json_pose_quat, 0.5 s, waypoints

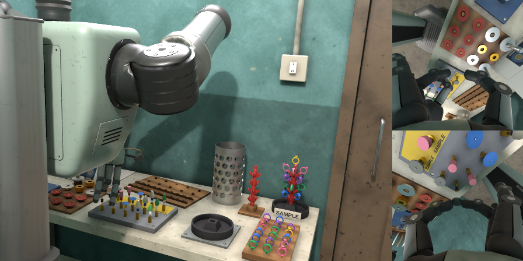R 311 85 82, -20 17 -96, -71 -70 3, 14, tips 0 -17 129, 23 78 145, 0 14 130, -23 79 145. L 348 193 147, -9 -4 -100, 90 43 -10, 23, tips 0 21 129, 23 -99 132, 0 -20 130, -23 -102 130. Base. Camera -531 -540 500, 91 36 -22, 38 -92 5
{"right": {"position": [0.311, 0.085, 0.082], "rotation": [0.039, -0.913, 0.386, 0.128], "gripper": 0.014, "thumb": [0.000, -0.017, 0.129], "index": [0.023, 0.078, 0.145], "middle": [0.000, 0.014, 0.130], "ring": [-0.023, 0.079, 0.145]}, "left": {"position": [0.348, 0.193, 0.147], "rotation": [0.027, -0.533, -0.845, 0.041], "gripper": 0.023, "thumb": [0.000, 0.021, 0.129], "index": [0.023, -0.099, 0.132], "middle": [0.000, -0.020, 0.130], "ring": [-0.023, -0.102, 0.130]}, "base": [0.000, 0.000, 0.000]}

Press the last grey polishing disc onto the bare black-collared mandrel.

{"right": {"position": [0.312, 0.084, 0.070], "rotation": [0.038, -0.917, 0.375, 0.130], "gripper": 0.000, "thumb": [0.000, -0.010, 0.125], "index": [0.023, 0.078, 0.144], "middle": [0.000, 0.005, 0.125]}, "left": {"position": [0.347, 0.193, 0.147], "index": [0.023, -0.103, 0.129], "middle": [0.000, -0.020, 0.131], "ring": [-0.023, -0.102, 0.129]}}
